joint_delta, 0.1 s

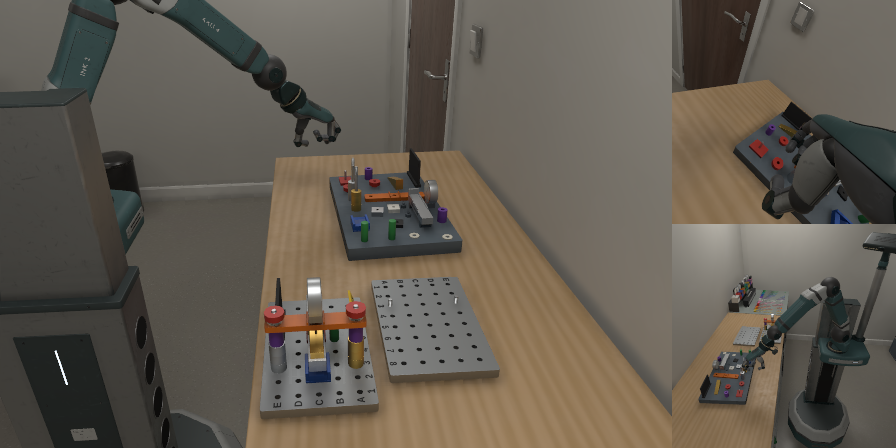R joints 63 19 112 11 18, 341 -486 156, 18 4 -98, 23 -97 0, 24, tips 16 20 107, 16 74 107, 6 44 75. Torso joints 620. Base. Camera -921 -472 596, 89 -4 -46, -6 -100 -2

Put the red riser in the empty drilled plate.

R500500500500500501t500499500i500499500m500500500 B550500498
